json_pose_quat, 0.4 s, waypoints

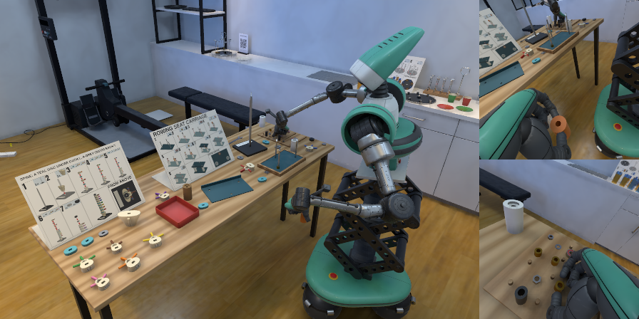R 647 -376 8, 35 -2 -94, -8 -100 -1, 14, tips 17 26 106, 17 68 107, 6 44 74, -10 41 66, -21 39 59. L 208 400 77, -24 -25 -94, -71 71 0, 12, tips 17 -28 107, 18 -64 108, 6 -45 63, -10 -43 56, -22 -42 51. Base. Camera -54 1468 940, 40 -77 -49, -89 -46 1
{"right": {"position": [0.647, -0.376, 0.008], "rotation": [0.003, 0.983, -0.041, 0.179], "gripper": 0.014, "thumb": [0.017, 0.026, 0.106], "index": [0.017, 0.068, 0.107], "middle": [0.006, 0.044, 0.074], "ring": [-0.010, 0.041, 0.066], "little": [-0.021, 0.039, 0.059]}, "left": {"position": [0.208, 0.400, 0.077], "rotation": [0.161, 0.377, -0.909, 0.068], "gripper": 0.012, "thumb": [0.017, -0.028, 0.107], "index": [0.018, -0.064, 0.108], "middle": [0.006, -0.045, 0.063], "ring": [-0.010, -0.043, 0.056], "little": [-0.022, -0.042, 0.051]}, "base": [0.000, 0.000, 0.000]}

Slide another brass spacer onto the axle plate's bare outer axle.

{"right": {"position": [0.647, -0.376, 0.005], "gripper": 0.008, "thumb": [0.017, 0.031, 0.106], "index": [0.017, 0.063, 0.107], "middle": [0.006, 0.044, 0.073]}, "left": {"gripper": 0.000, "thumb": [0.017, -0.034, 0.104], "index": [0.019, -0.055, 0.104], "middle": [0.006, -0.045, 0.062], "ring": [-0.011, -0.042, 0.056], "little": [-0.022, -0.042, 0.050]}}
